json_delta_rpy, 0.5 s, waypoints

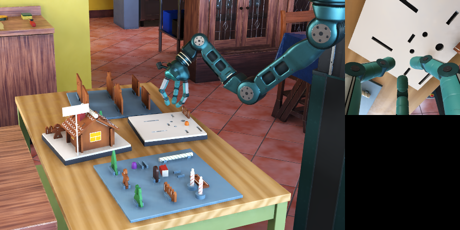R 283 -485 128, 13 -4 -99, -92 37 -13, 27, tips 0 -22 152, 19 11 153, -19 11 153. Base. Camera 1558 825 783, -65 -67 -36, -72 69 2

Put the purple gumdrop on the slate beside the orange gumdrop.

{"arm": {"position": {"x": 167.1, "y": 79.8, "z": -19.4}, "rotation": {"roll": -2.0, "pitch": -4.1, "yaw": 5.5}, "grip": 0.19, "thumb": {"thumb_x": 0.0, "thumb_y": -0.7, "thumb_z": 0.0}, "index": {"index_x": -0.5, "index_y": -0.3, "index_z": -0.6}, "middle": {"middle_x": 0.5, "middle_y": -0.4, "middle_z": -0.6}}, "base": {"forward": -0.2, "left": 0.0, "turn_left": 0.0}}
